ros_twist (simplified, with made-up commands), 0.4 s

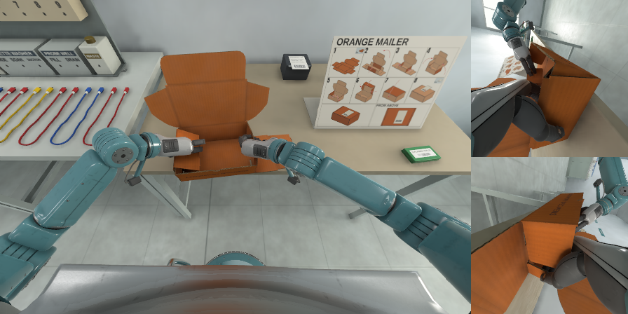R 520 -47 53, 85 2 -53, -3 100 -1, 0, tips 13 38 124, 20 50 124, 4 53 125. L 487 170 45, 59 7 -81, -15 99 -2, 61, tips 14 -15 125, 22 -90 125, 1 -92 124. Base. Head 1 57. Camera 156 1 500, 55 1 -84, 2 -100 0

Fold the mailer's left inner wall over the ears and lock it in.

right_twist: {linear: {x: -0.009, y: -0.001, z: -0.010}, angular: {x: 0.01, y: -0.11, z: 0.00}}
right_gripper: {position: 0.000}
right_thumb: {thumb_x: 0.000, thumb_y: 0.000, thumb_z: 0.000}
right_index: {index_x: 0.000, index_y: 0.000, index_z: 0.000}
right_middle: {middle_x: 0.000, middle_y: 0.000, middle_z: 0.000}
left_twist: {linear: {x: 0.000, y: 0.000, z: 0.000}, angular: {x: 0.00, y: 0.00, z: 0.00}}
left_gripper: {position: 0.046}
left_thumb: {thumb_x: 0.000, thumb_y: 0.000, thumb_z: 0.000}
left_index: {index_x: 0.000, index_y: 0.000, index_z: 0.000}
left_middle: {middle_x: 0.000, middle_y: 0.000, middle_z: 0.000}
cmd_vel: {linear: {x: 0.000, y: 0.000}, angular: {z: 0.000}}
head: {pan: 0.00, tilt: 0.00}
